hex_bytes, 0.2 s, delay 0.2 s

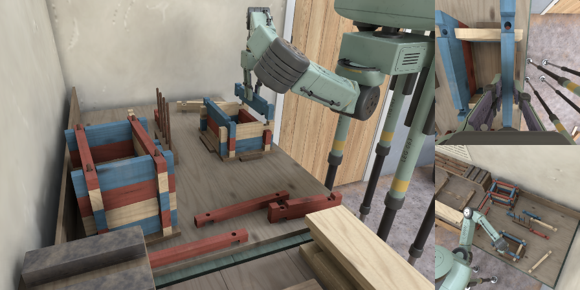R 128 347 1039, 0 100 1, 93 0 36, 19. Base. Camera 1340, 1 47 88, 100 -1 0

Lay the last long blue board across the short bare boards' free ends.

800800800800800800EB3800800800
